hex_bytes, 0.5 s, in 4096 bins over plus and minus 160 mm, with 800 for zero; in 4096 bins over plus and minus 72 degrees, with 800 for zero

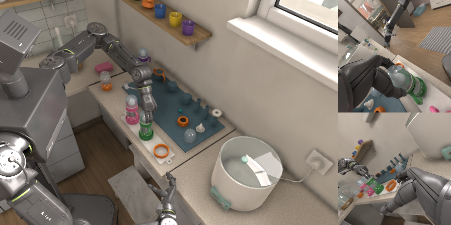R 9 938 526, -60 13 79, 79 0 61, 76, tips 13 -5 105, 18 83 105, 3 84 105, -10 84 102, -24 84 88. L -62 886 824, 0 100 0, -38 0 92, 52, tips 13 -4 104, 20 -70 105, 5 -69 105, -8 -35 47, -18 -35 42. Base. Camera 1028, 4 72 69, 100 -5 0

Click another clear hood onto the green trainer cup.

8047FF8078008008000E08008008008008008008008008008008008008008008008097FF7D88008008008AD800800800800800800800800800800800800800800800800800800
